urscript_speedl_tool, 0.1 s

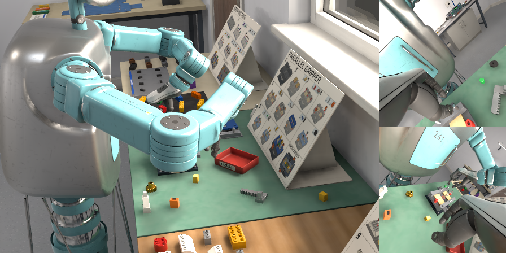R 14 639 1216, 0 100 0, -48 0 88, 11, tips 15 28 125, 15 66 125, 6 44 74. L -138 657 1442, -9 100 0, 99 8 15, 10, tips 15 -29 124, 15 -65 125, 6 -43 73. Base. Camera 773, -3 42 91, 100 6 0

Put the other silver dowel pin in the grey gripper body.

speedl(in_tool([0.000, 0.000, 0.000, 0.00, 0.00, 0.00]), a=5) # right
rq_move(223) # right
set_thumb([0.000, 0.000, 0.000]) # right
set_index([0.000, 0.000, 0.000]) # right
set_middle([0.000, 0.000, 0.000]) # right
speedl(in_tool([0.010, 0.033, -0.051, 0.00, -0.01, -0.09]), a=5) # left
rq_move(227) # left
set_thumb([0.000, 0.000, 0.000]) # left
set_index([0.000, 0.000, 0.000]) # left
set_middle([0.000, 0.000, 0.000]) # left
set_base([0.000, 0.000, 0.00])
